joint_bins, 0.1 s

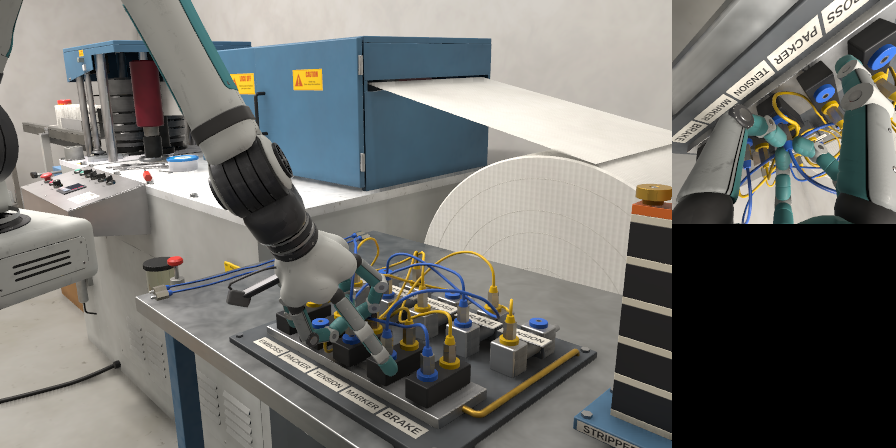R joints 74 23 131 77 27 -126, 299 -414 875, 51 -16 -84, 80 -26 54, 13, tips 0 -10 127, 90 -30 145, 12 12 131, -11 12 130, -90 -29 145. Torso joints 654. Base. Camera -289 -756 1189, 82 50 -26, 51 -86 -3

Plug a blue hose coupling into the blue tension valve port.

123 127 124 94 125 165 0 128 127 128 128 128 128 128 128 129 127 128 129 128 128 128 128 128 128 128
